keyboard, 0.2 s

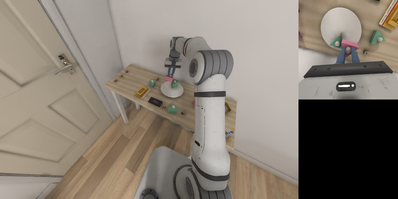R 165 478 634, 0 100 1, -99 0 12, 18. Base. Camera 1408, 0 78 63, 100 0 0

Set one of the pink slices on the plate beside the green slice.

> d1 f12 s3 x2
